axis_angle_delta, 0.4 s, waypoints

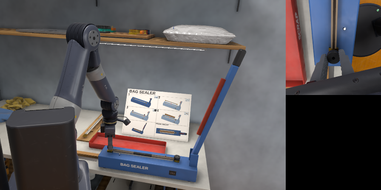R 271 -223 104, -1 0 -100, -99 17 1, 26. Base. Camera -655 -75 685, 90 -30 -32, -30 -95 5

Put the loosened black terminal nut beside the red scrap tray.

position: 0.1 -0.7 2.3; rotation: 0.03 -0.04 -1.00 2.9; gripper: 0.0
base: 0.0 0.0 0.0
